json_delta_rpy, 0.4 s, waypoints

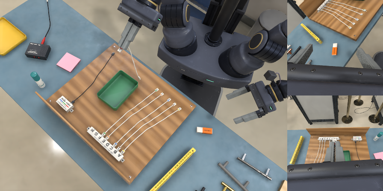R 442 -251 333, 77 -17 -61, -22 -97 0, 2. L 382 144 122, 49 -66 -57, -87 -30 -39, 110. Camera 803 -56 870, -40 -13 -91, -40 92 4

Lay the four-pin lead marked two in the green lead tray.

{"right": {"position": {"x": 64.7, "y": -80.4, "z": -43.9}, "rotation": {"roll": -0.5, "pitch": -1.9, "yaw": 0.0}, "grip": 0.03}, "left": {"position": {"x": 0.2, "y": -0.1, "z": -0.1}}}
